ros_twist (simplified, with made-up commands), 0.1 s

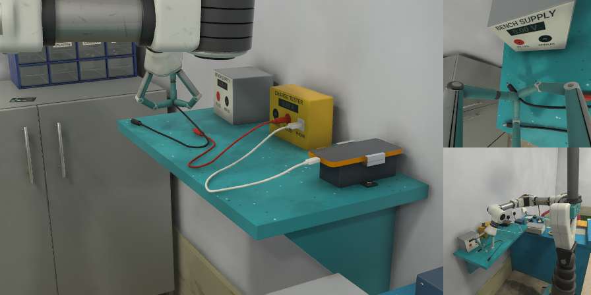R 498 299 28, 26 51 -82, -30 -77 -57, 0, tips 0 -4 163, 7 2 167, -8 2 167. Camera 190 -1012 375, 29 91 -31, 95 -31 -1

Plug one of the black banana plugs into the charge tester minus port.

twist: {linear: {x: 0.066, y: -0.117, z: 0.009}, angular: {x: 0.00, y: -0.24, z: -0.67}}
gripper: {position: 0.000}
thumb: {thumb_x: 0.000, thumb_y: 0.000, thumb_z: 0.000}
index: {index_x: 0.000, index_y: 0.000, index_z: 0.000}
middle: {middle_x: 0.000, middle_y: 0.000, middle_z: 0.000}
